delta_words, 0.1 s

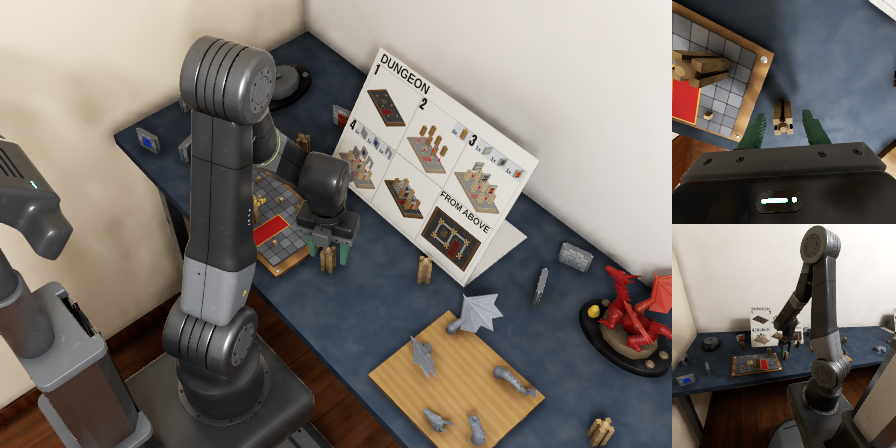R -24 1223 885, 0 100 -1, 94 0 -33, 52. Base. Camera 1271, -1 79 62, 100 1 0

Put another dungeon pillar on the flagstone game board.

R left 1 down 4 tipaway 0 close 17 B500500500
